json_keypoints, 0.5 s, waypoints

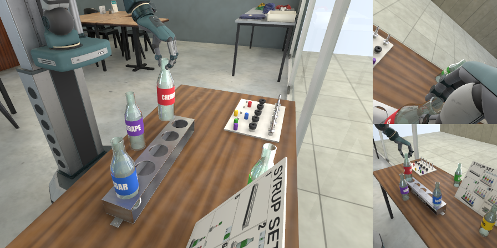R 633 -84 291, -1 1 -100, 98 -18 -1, 19, tips 15 30 124, 23 64 125, 6 64 125. Base. Camera 1012 -665 506, -39 75 -54, 89 46 -1
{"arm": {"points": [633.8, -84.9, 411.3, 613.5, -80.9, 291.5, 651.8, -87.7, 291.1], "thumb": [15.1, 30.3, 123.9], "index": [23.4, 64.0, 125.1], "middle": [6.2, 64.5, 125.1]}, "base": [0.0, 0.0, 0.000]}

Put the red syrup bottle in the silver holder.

{"arm": {"points": [668.6, -133.2, 382.1, 657.2, -130.4, 262.1, 680.6, -136.0, 262.2], "thumb": [16.4, 51.3, 116.8], "index": [21.8, 54.0, 122.0], "middle": [5.9, 53.6, 120.4]}, "base": [-0.2, 0.0, 0.000]}
